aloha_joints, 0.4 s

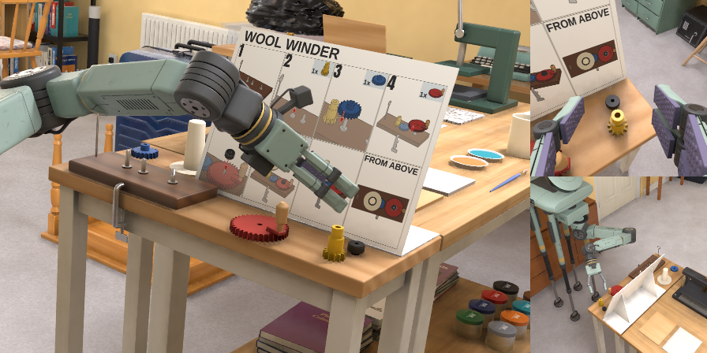R joints -27 93 71 127 126 81 -66, 688 -325 117, 68 -45 -58, -56 -83 0, 70. Torso joints 582. Base. Camera -335 -820 467, 82 48 -29, 53 -84 10
[-0.471, 1.617, 1.240, 2.213, 2.199, 1.412, -1.153, 0.58, 0.582, 0.000, 0.000, 0.000]

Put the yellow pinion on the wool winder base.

[-0.470, 1.539, 1.373, 2.217, 2.347, 1.363, -1.186, 0.27, 0.582, 0.000, 0.000, 0.000]
